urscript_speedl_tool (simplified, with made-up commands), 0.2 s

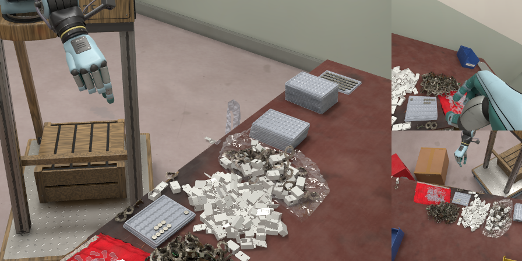R -186 604 1028, 29 95 -11, 36 -21 -91, 11, tips 15 28 125, 15 65 126, 6 43 75, -10 40 66, -22 39 59. Camera 901, 1 56 83, 100 -1 0

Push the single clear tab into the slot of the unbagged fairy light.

speedl(in_tool([0.065, -0.072, 0.114, -0.29, 0.42, -0.48]), a=5)
rq_move(227)
set_thumb([0.000, -0.019, -0.005])
set_index([0.000, 0.009, 0.000])
set_middle([0.000, 0.000, 0.000])
set_ring([0.000, 0.000, 0.000])
set_little([0.000, 0.000, 0.000])
